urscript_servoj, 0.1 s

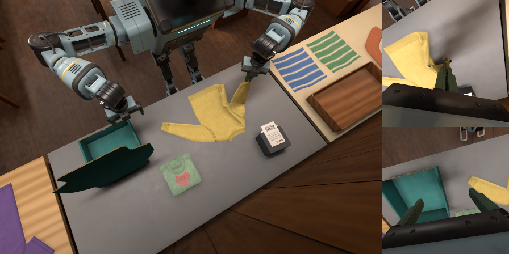R joints 22 103 15 118 104 -90 30, 391 -446 196, 0 0 -100, 0 100 0, 110. L joints 127 36 -85 110 98 -96 37, 467 138 187, 1 0 -100, 61 79 1, 3. Torso joints 369. Base. Camera 783 -379 956, -28 18 -94, 49 87 2
servoj([0.3887, 1.7911, 0.2543, 2.0532, 1.8203, -1.5731, 0.5251]) # right
rq_move(0) # right
servoj([2.2113, 0.6312, -1.4902, 1.9197, 1.7044, -1.6758, 0.6408]) # left
rq_move(247) # left
set_torso([0.369])
set_base([0.000, 0.000, 0.0000])

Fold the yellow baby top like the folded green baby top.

servoj([0.3871, 1.7924, 0.2543, 2.0532, 1.8200, -1.5722, 0.5253]) # right
servoj([2.1888, 0.7272, -1.4841, 1.9850, 1.6979, -1.6795, 0.5659]) # left
rq_move(255) # left
